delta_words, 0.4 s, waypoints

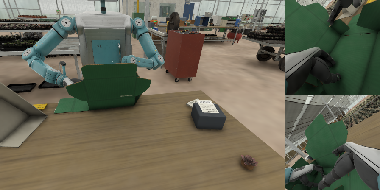R -272 359 705, 94 21 26, 24 8 -97, 96, tips 15 -12 123, 21 104 125, 4 107 125. L -118 450 755, -4 100 1, 24 0 97, 34, tips 15 -21 124, 21 -70 125, 4 -71 124. Base. Camera 1287, 2 49 87, 100 -3 0

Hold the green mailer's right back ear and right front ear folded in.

R left 8 down 9 away 36 tipaway 2t500501500i500502499m499498500 L right 1 down 9 away 1 tipaway 0 close 1t500498500i500500500m500499500 B500500500
